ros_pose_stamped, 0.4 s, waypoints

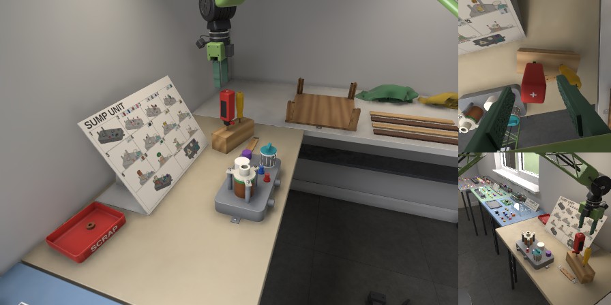R 1022 -197 250, -3 0 -100, 38 -92 -1, 62. Camera 387 480 546, 56 -63 -53, -75 -66 -2
pose: {position: {x: 1.0222, y: -0.1974, z: 0.2501}, orientation: {x: -0.981, y: -0.196, z: 0.012, w: 0.003}}
gripper: {position: 0.0619}

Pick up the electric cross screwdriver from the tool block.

pose: {position: {x: 1.0005, y: -0.1989, z: 0.2518}, orientation: {x: -0.999, y: -0.037, z: -0.001, w: -0.001}}
